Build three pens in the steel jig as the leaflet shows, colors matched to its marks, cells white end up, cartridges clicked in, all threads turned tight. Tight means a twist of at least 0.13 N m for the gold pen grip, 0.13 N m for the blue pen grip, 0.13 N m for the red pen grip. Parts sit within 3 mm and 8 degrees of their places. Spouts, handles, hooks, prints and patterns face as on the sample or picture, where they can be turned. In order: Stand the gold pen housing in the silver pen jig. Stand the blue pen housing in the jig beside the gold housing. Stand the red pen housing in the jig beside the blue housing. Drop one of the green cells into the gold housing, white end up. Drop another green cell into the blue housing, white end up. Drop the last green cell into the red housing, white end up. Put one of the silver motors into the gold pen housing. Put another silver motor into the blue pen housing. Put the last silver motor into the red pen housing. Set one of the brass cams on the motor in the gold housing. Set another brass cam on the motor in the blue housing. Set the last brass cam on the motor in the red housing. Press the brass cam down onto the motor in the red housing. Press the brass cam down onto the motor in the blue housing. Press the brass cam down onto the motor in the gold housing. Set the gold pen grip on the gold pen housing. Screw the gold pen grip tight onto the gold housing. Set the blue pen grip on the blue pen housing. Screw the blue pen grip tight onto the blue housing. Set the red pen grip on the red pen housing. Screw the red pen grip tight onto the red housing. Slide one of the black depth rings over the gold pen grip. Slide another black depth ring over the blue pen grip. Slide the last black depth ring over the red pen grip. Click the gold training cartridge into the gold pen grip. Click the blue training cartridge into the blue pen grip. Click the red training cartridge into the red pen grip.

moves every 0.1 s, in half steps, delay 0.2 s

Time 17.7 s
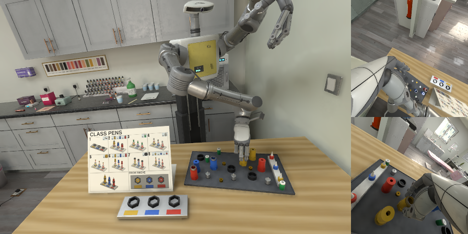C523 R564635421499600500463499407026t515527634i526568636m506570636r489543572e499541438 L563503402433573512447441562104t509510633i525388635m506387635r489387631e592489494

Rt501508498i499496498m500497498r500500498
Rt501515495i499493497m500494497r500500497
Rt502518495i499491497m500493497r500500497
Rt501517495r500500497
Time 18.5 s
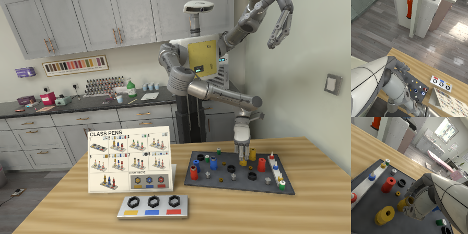C523 R564635421499600500463499407022t515529634i526566635m507568635r489543567e499540438 L563503402433573512447441562104t509510633i525388635m506387635r489387631e592489494

R474456489t501516496r500501497
R450456478500506500500t501516496r500501497
R426464466500510500500t501516496
R409476456500512500500t501516496r500501498
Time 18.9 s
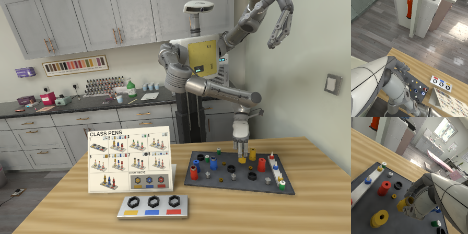C523 R560627419500600499462499407022t515529634i526566635m507568635r489544563e493534436 L563503402433573512447441562104t509510633i525388635m506387635r489387631e592489494

R401486452500512500500t501516496r500501499
R401492452501512502500t501516496r500502499
R401494452501512502500t501516496
R401494452500512500500t501516496
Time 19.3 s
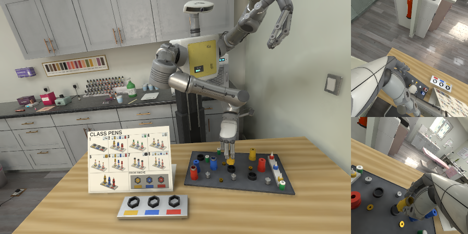C523 R541623410500600500454500411022t515529634i526566635m507568635r489546561e476529435 L562503402433573512447441562104t509510633i525388635m506387635r489387631e592489494

R402496454500512500500t502516496
R401496455498514501500t502516496
R401494455498514501500t502516496
R399494456498512501500t502516496
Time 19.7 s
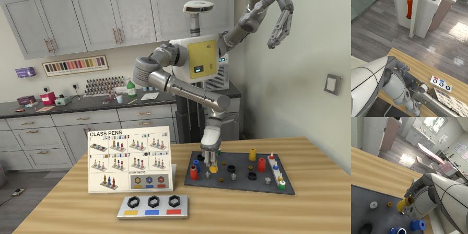C523 R520623399500600501447500415022t515529634i526566635m507568635r489547560e460526437 L563503402433573512447441562104t509510633i525388635m506387635r489387631e592489494

R397494457500512500500t502517496
R399494459500512500500t502517496
R398494462500512500500t502516495
R396494466498512501500t502516495
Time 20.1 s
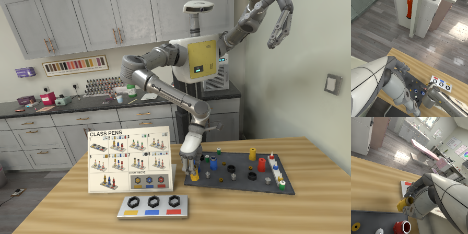C523 R498622389500600500439500421022t515529634i526566635m507568635r489547560e447523442 L563503402433573512447441562104t509510633i525388635m506387635r489387631e593489494

R394494470498512501500t502516495
R395494474498512501500t502516496
R395494477499512498500t502516496
R392494484499512498500
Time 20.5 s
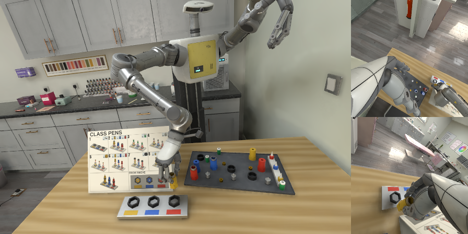C523 R476622382499600500432500426022t515529634i526566635m507568635r489547560e437520447 L563503402433573512447441562104t509510633i525388635m506387635r489387631e593489494

R389494486498512501500
R396500489498512501500
R407508490500512500500
R432518494500508500500
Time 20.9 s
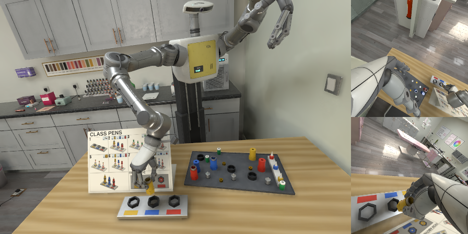C523 R453622377500600500426500433022t515529634i526566635m507568635r489547560e428519452 L563503402433573512447441562104t509510633i525388635m506387635r489387631e593489494

R463522498
R488516501
R498506504
hold
